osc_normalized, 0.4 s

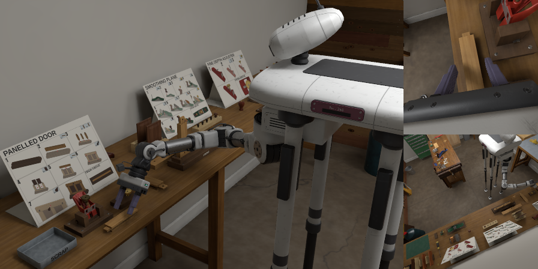R 680 285 48, 0 63 -77, 100 -1 -1, 56. Base. Camera -300 1233 931, 51 -76 -41, -83 -56 0

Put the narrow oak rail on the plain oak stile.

[0.001, 0.059, -0.176, 0.000, 0.000, 0.000, -0.01, 0.000, 0.000, 0.000]
